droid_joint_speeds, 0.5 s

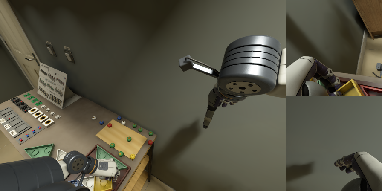R joints 115 20 -91 114 -102 93 -82, 469 5 467, 0 0 -100, 100 -9 0, 96, tips 15 -12 123, 21 106 124, 4 106 125, -13 107 122, -28 104 102. L joints -50 36 14 126 66 -49 -54, 240 292 58, 3 -2 -100, -65 76 -3, 0, tips 16 -41 123, 24 -53 125, 7 -52 125, -10 -43 56, -20 -38 54. Torso joints 827. Base. Camera 124 45 751, 67 40 -62, 51 -86 0

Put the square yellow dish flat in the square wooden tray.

[0.00, 0.00, 0.00, 0.00, 0.00, 0.00, 0.00, 0.00, 0.000, 0.000, 0.000, 0.000, 0.000, 0.000, 0.000, 0.000, 0.000, 0.000, 0.000, 0.000, 0.000, 0.000, 0.000, 0.03, -0.01, -0.06, -0.11, 0.02, 0.06, -0.09, 1.00, 0.000, 0.000, 0.000, 0.000, 0.000, 0.000, 0.000, 0.000, 0.000, 0.000, 0.000, 0.000, 0.000, 0.000, 0.000, 0.000, 0.000, 0.000, 0.000]
